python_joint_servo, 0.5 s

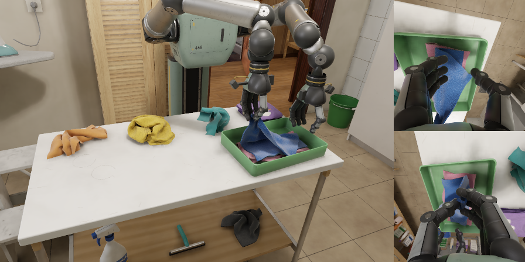R joints 119 7 -120 68 -73 31 -31, 652 -76 945, 10 -1 -99, -99 -1 -10, 4, tips 0 -7 142, 23 3 144, 0 15 147, -23 7 145. L joints 111 -1 -131 45 -72 42 -43, 706 105 904, 5 -1 -100, 100 2 5, 45, tips 0 32 145, 23 -31 147, 0 -31 147, -23 -30 147. Torso joints 604. Base. Camera 1327 -592 1374, -78 36 -51, 40 92 3
right.servo_j([2.083, 0.121, -2.103, 1.195, -1.277, 0.543, -0.540])
right.gripper.move(0.004)
right.move_thumb(0.000, -0.007, 0.142)
right.move_index(0.023, 0.003, 0.144)
right.move_middle(0.000, 0.015, 0.147)
right.move_ring(-0.023, 0.007, 0.145)
left.servo_j([1.941, -0.015, -2.290, 0.785, -1.253, 0.728, -0.749])
left.gripper.move(0.045)
left.move_thumb(0.000, 0.032, 0.145)
left.move_index(0.023, -0.031, 0.147)
left.move_middle(0.000, -0.031, 0.147)
left.move_ring(-0.023, -0.030, 0.147)
torso.move(0.604)
base.move(0.000, 0.000, 0.000)

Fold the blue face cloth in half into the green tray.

right.servo_j([2.088, 0.131, -2.095, 1.215, -1.286, 0.544, -0.533])
right.gripper.move(0.000)
right.move_thumb(0.000, 0.000, 0.139)
right.move_index(0.023, 0.004, 0.144)
right.move_middle(0.000, 0.006, 0.144)
right.move_ring(-0.023, 0.006, 0.145)
left.servo_j([1.946, -0.012, -2.289, 0.789, -1.256, 0.730, -0.751])
left.move_index(0.023, -0.030, 0.147)
left.move_middle(0.000, -0.030, 0.147)
